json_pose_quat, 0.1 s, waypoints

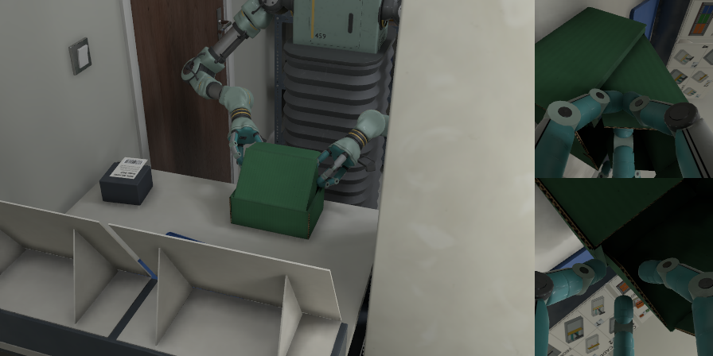R 515 -132 127, 80 43 -42, 22 43 87, 32, tips 0 -26 147, 20 11 146, -20 11 147. L 524 88 121, 82 -39 -41, 57 50 65, 2, tips 0 6 147, 7 -4 146, -12 -7 147. Base. Camera 1935 469 1051, -79 -30 -54, -35 94 -1
{"right": {"position": [0.515, -0.132, 0.127], "rotation": [0.339, 0.328, 0.775, 0.421], "gripper": 0.032, "thumb": [0.000, -0.026, 0.147], "index": [0.020, 0.011, 0.146], "middle": [-0.020, 0.011, 0.147]}, "left": {"position": [0.524, 0.088, 0.121], "rotation": [0.533, 0.492, 0.682, 0.095], "gripper": 0.002, "thumb": [0.000, 0.006, 0.147], "index": [0.007, -0.004, 0.146], "middle": [-0.012, -0.007, 0.147]}, "base": [0.000, 0.000, 0.000]}

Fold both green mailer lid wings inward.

{"right": {"position": [0.502, -0.163, 0.143], "rotation": [0.337, 0.331, 0.775, 0.420], "gripper": 0.050, "thumb": [0.000, -0.035, 0.147], "index": [0.030, 0.017, 0.146], "middle": [-0.030, 0.017, 0.147]}, "left": {"position": [0.525, 0.088, 0.120], "rotation": [0.530, 0.491, 0.684, 0.095], "gripper": 0.000, "thumb": [0.000, -0.002, 0.143], "index": [0.000, 0.000, 0.142], "middle": [-0.002, -0.001, 0.142]}}
